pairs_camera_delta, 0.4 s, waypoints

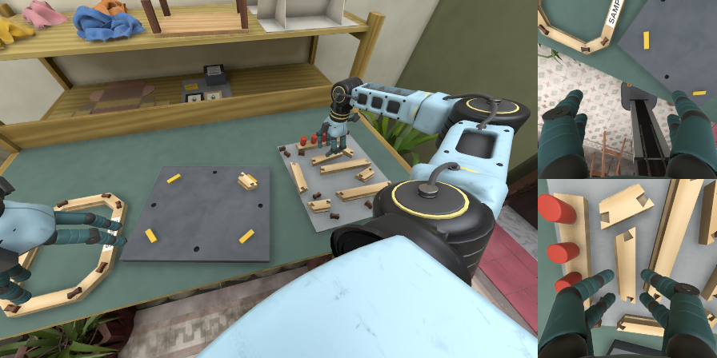R 225 -117 725, 0 62 78, 38 73 -57, 34, tips 19 -25 131, 19 25 131, -19 25 131, -19 -25 131. L -322 128 311, 0 62 79, 78 -49 39, 112, tips 19 66 131, 19 -66 131, -19 -66 131, -19 66 131. Base. Head -39 52. Camera 1430, 0 -62 -79

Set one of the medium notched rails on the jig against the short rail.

R: position x=+7 y=+4 z=+10 rotation rx=+0.0 ry=-1.0 rz=-1.3 grip=+1 thumb thumb_x=+0 thumb_y=+0 thumb_z=+0 index index_x=+0 index_y=+0 index_z=+0 ring ring_x=+0 ring_y=+0 ring_z=+0 | L: position x=+0 y=+0 z=+0 rotation rx=+0.1 ry=+0.0 rz=+0.0 | base forward=+0 left=+0 turn_left=+0.0
